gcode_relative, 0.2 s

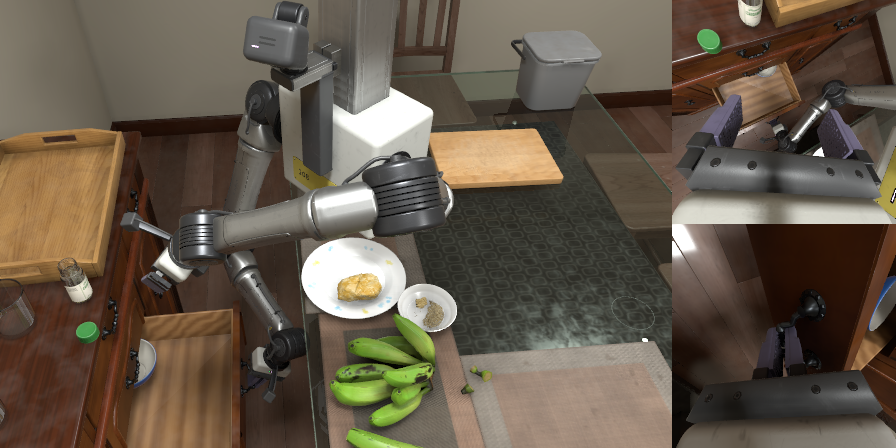R 370 41 82, 45 -34 -83, 67 -48 56, 8. L 489 23 617, 10 -65 -75, -92 -34 17, 94. Base. Camera 748 713 1391, -50 -50 -71, -72 69 1

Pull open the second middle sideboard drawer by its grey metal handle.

T1 G91 G1 X0.9 Y-0.1 Z0.0 A0.0 B0.0 C0.0 S29.6
